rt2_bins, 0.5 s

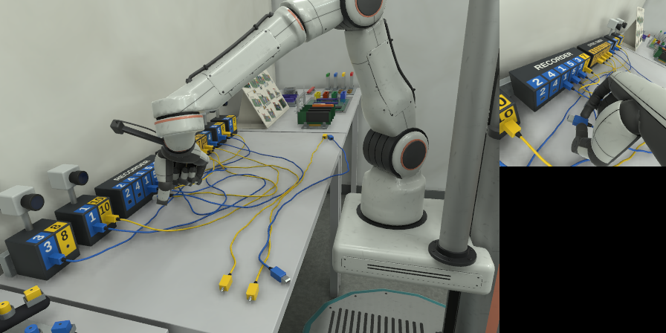R 577 231 59, 32 6 -95, 29 -96 4, 1, tips 24 50 154, 26 82 157, 9 64 89, -15 61 79, -31 59 72. Base. Camera 86 891 429, 35 -87 -36, -94 -34 -8

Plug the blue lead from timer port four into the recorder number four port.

0 177 99 113 125 130 66 255 128 128 128 128 128 128 128 128 128 128 128 128 128 128 128 128 128 128
